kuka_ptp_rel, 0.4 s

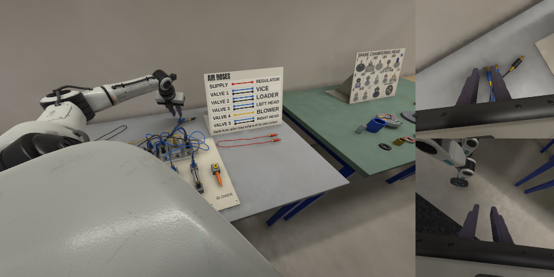R joints 104 106 -86 109 113 -105 99, 270 -461 195, 0 34 -94, 100 0 0, 27. L joints 20 78 -22 83 63 -68 -140, 470 646 47, 31 27 -91, 63 -78 -1, 27. Torso joints 338. Base. Head 45 45. Camera 127 58 509, 50 50 -71, 71 -71 0

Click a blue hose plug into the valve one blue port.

R: PTP_REL {A1 -0.06, A2 0.00, A3 0.10, A4 0.15, A5 0.02, A6 0.02, A7 0.14}
L: PTP_REL {A1 -7.27, A2 23.72, A3 -20.36, A4 26.01, A5 -23.28, A6 25.06, A7 46.11}
